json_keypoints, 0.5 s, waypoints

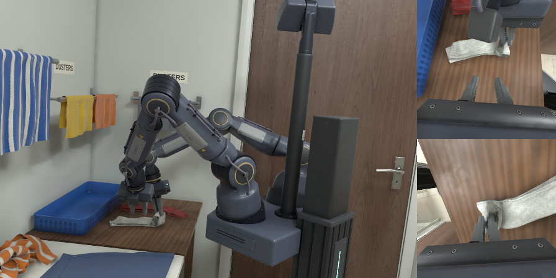R 430 175 51, -23 -14 -96, 84 48 -27, 6. L 390 304 97, 33 -41 -85, -78 -63 0, 34. Base. Camera -678 1130 552, 67 -73 -13, -73 -68 8
{"right": {"points": [457.7, 191.4, 166.8, 418.8, 168.9, 54.8, 440.6, 181.3, 47.7]}, "left": {"points": [350.1, 353.6, 199.1, 369.3, 287.5, 97.2, 411.2, 321.2, 97.4]}, "base": [0.0, 0.0, 0.000]}

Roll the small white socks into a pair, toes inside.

{"right": {"points": [485.4, 211.8, 161.5, 441.3, 181.8, 53.3, 460.6, 194.6, 44.7]}, "left": {"points": [350.2, 353.8, 199.0, 369.4, 287.6, 97.1, 411.2, 321.4, 97.3]}, "base": [0.1, 0.0, 0.000]}
